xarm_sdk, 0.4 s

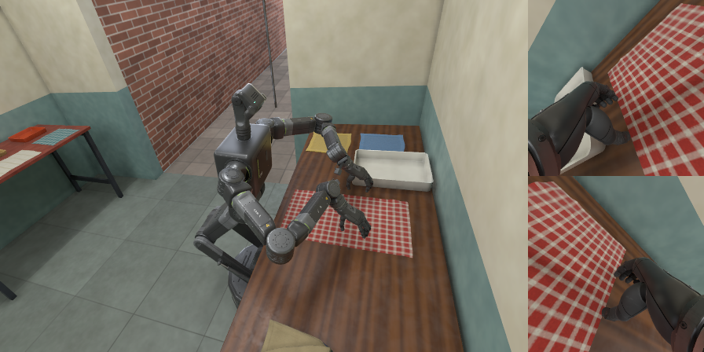R 504 -144 74, -1 -9 -100, 100 -2 -1, 69, tips 15 5 124, 21 89 125, 4 89 125, -13 90 122, -27 90 109. L 506 132 74, 0 8 -100, -100 1 0, 69, tips 15 -5 124, 21 -89 126, 4 -89 125, -12 -89 122, -27 -88 110. Base. Camera 525 -1006 986, -33 75 -58, 94 31 -13
right.set_servo_cartesian([503.6, -144.1, 74.1, -179.5, 4.9, 88.9])
right.set_gripper_position(611)
right.move_thumb(15.3, 4.8, 124.3)
right.move_index(21.1, 88.8, 125.5)
right.move_middle(4.2, 88.9, 125.2)
right.move_ring(-12.7, 89.7, 121.8)
right.move_little(-27.4, 90.1, 108.8)
left.set_servo_cartesian([506.1, 132.3, 73.7, 180.0, 4.6, -90.6])
left.set_gripper_position(610)
left.move_thumb(14.9, -4.8, 124.5)
left.move_index(21.1, -88.5, 125.5)
left.move_middle(4.1, -88.7, 125.5)
left.move_ring(-12.4, -89.1, 121.8)
left.move_little(-26.7, -87.5, 109.6)
base.move(0.0, 0.0, 0.0)

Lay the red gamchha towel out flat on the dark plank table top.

right.set_servo_cartesian([454.2, -146.8, 64.6, -179.2, 4.9, 89.0])
right.set_gripper_position(618)
right.move_thumb(15.8, 3.8, 124.2)
right.move_index(21.1, 89.0, 125.5)
right.move_middle(4.2, 88.7, 125.2)
right.move_ring(-12.7, 90.2, 121.8)
right.move_little(-27.4, 91.1, 108.8)
left.set_servo_cartesian([458.0, 137.1, 65.0, 179.7, 4.6, -90.7])
left.set_gripper_position(613)
left.move_thumb(15.1, -4.5, 124.5)
left.move_index(21.1, -88.3, 125.5)
left.move_middle(4.1, -88.5, 125.5)
left.move_ring(-12.5, -88.9, 121.8)
left.move_little(-27.4, -91.1, 108.2)
base.move(-0.1, 0.0, 0.0)
